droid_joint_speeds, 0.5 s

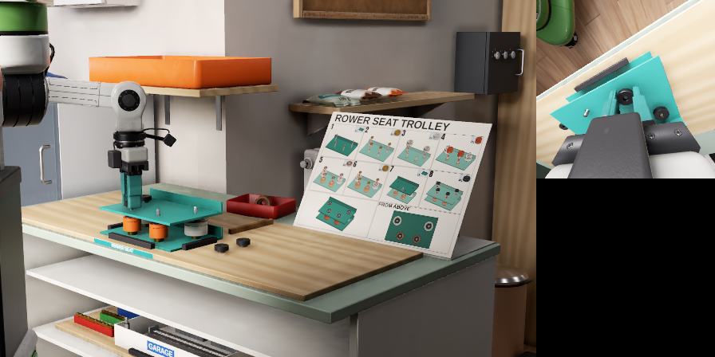R joints -30 91 97 114 -88 -84 162, 674 -175 91, 0 0 -100, 92 40 0, 27. Torso joints 433. Base. Camera -1092 -309 449, 98 -9 -17, -9 -100 0

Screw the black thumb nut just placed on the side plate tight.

[0.00, 0.00, 0.00, 0.00, 0.00, 0.00, 0.03, 0.56, 0.000, 0.000, 0.000, 0.000]
